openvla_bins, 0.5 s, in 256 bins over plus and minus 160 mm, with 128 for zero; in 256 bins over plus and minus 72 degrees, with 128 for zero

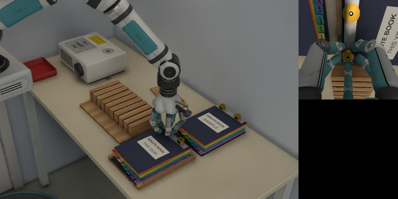R 61 100 1498, -1 83 56, -97 -15 20, 33, tips 0 -25 147, 23 -7 147, 14 20 147, -14 20 147, -23 -7 147. Base. Camera 1756, 1 -82 -57

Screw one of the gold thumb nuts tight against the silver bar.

127 127 128 128 128 128 35 128 134 128 123 129 128 125 124 128 131 124 128 133 130 128 128 128 128
